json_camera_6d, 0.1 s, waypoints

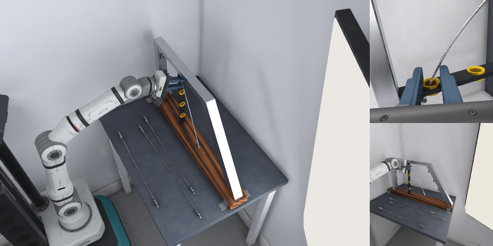R -16 -166 1424, 84 -14 52, -28 70 66, 22. Base. Camera 1322, -1 -64 -77
{"arm": {"position": [-0.016, -0.166, 1.424], "rotation": [0.457, 0.701, -0.548, -0.285, 0.699, 0.656], "gripper": 0.022}, "base": [0.000, 0.000, 0.000]}

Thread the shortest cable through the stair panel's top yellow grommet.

{"arm": {"position": [-0.036, -0.144, 1.419], "rotation": [0.456, 0.699, -0.550, -0.282, 0.700, 0.656], "gripper": 0.029}, "base": [0.000, 0.000, 0.000]}
